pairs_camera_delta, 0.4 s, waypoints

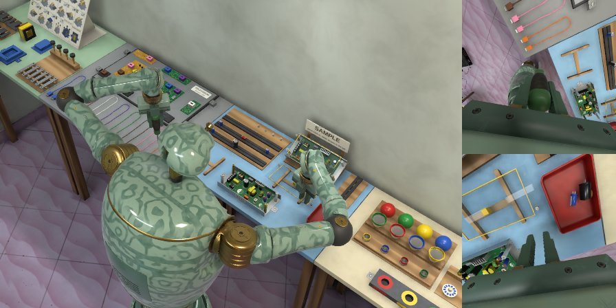R 271 164 1896, -2 66 75, 63 59 -50, 17. L -277 -114 1897, -2 67 74, 98 -14 16, 29. Base. Camera 1602, 2 -67 -75

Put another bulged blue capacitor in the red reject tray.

R: position x=-135 y=-19 z=+34 rotation rx=-0.1 ry=-7.2 rz=-8.1 | L: position x=+0 y=+0 z=+0 grip=-10
